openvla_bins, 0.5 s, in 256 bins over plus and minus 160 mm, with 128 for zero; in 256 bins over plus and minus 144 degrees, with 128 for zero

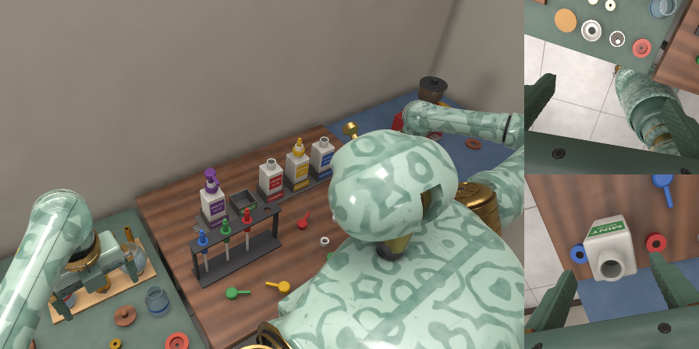R 398 -1 1184, -2 71 71, -53 -61 59, 76. L -285 210 722, -1 71 71, 79 -42 44, 110. Base. Camera 993, 2 -71 -71

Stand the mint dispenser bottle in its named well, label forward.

128 162 163 128 128 128 175 128 128 128 128 128 128 255 128 128 128
